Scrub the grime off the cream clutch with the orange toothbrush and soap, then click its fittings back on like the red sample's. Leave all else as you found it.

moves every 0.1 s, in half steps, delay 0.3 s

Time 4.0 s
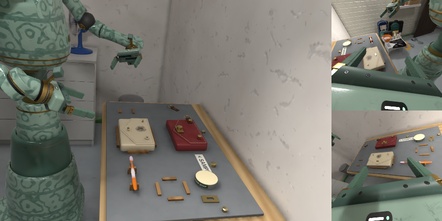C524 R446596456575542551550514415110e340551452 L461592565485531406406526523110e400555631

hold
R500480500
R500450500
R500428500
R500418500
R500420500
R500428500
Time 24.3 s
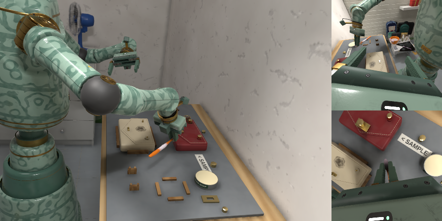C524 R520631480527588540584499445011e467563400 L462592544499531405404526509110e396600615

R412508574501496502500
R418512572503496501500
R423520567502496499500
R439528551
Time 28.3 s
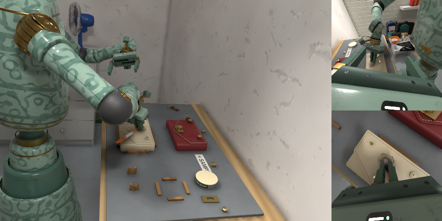C524 R488643514524587543587500450011e473579420 L462592544500531405404526509110e396600615

R505504517
R495504518
R488504516
R483504512
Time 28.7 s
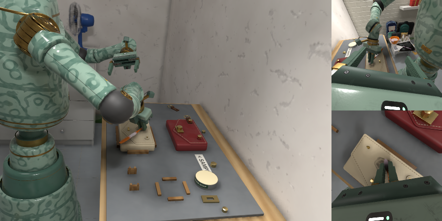C524 R492643515524587542586500450011e474579421 L462592544500531405404526509110e396600615

R478504505
R477504495e501498497
R481504487e499496492
R489504480
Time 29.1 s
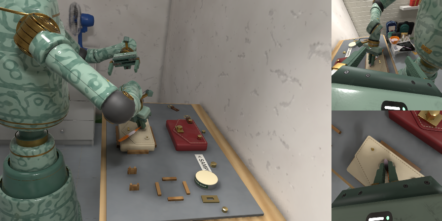C524 R490643518525587542586500450011e475580424 L462592544500531405404526509110e396600615

R497504478
R507504481
R514504485
R518504492
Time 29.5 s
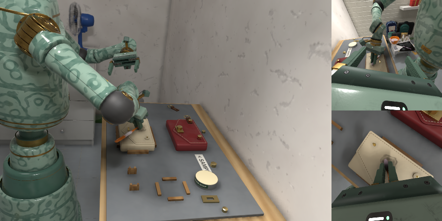C524 R487643515525587543587500450011e474580422 L462592544500531405404526509110e396600615

R521504500
R518504509
R514504517
R506504519
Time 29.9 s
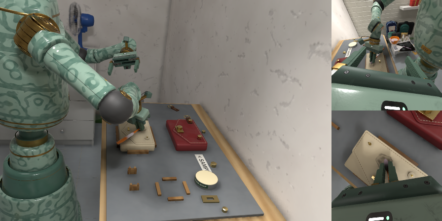C524 R489643513524587542587500450011e474578419 L462592544500531405404526509110e396600615

R498504520
R488504516
R483502512
R480502502
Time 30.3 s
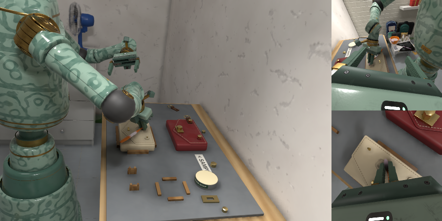C524 R492643516525587542586500450011e475579422 L462592544500531405404526509110e396600615

R479502494
R483502487
R490504482
R497504478
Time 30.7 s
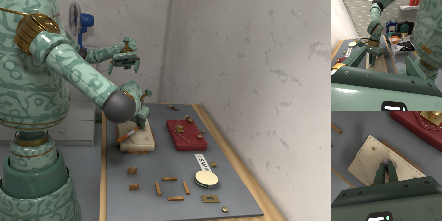C524 R489643518525587542587500450011e475580424 L462592544500531405404526509110e396600615

R503504478
R508504479
R511504482
hold
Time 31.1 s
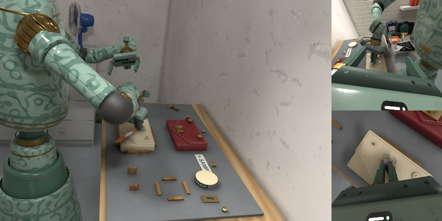C524 R487643515525587543587500450011e474580421 L462592544500531405404526509110e396600615

hold
R501504497
hold
hold
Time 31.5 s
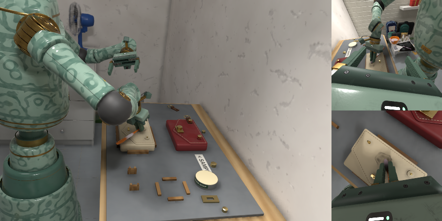C524 R489643512524587543587500450011e473579418 L462592544500531405404526509110e396600615

R508504499
R516504503
R516504512
R512504517
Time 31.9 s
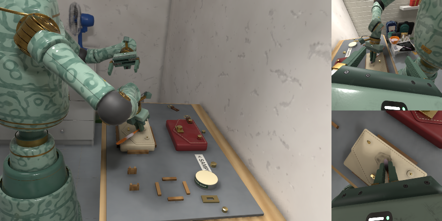C524 R489643512524587543587500450011e473579418 L462592544500531405404526509110e396600615

R504504518
R495504518
R489504518
R485504518
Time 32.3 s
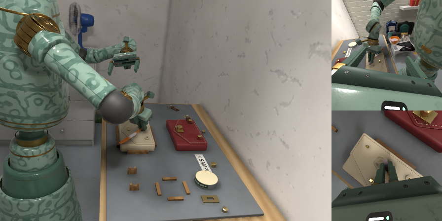C524 R492644514524587542586500450011e474579420 L462592544500531405404526509110e396600615

R481504514
R480504511
R478504503
R478502497e500498500
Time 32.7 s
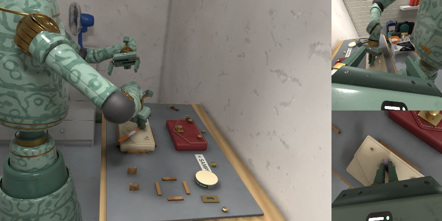C524 R490644518525587542586500450011e475580423 L462592544500531405404526509110e396600615

R482504489
R491504484
R500504481
R508504481
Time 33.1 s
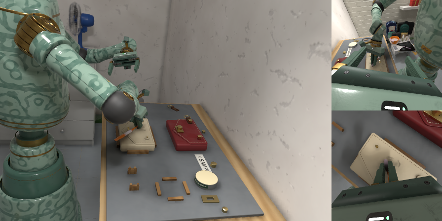C524 R486644518525587542586500450011e475581424 L462592544500531405404526509110e396600615

R513504483
R519504488
R521504493
R523504499
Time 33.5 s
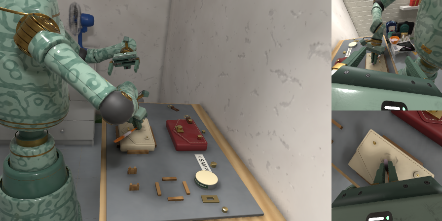C524 R486644515524587543587500450011e474580421 L462592544500531405404526509110e396600615

R519504507
R515504514
R505504517
R495504518
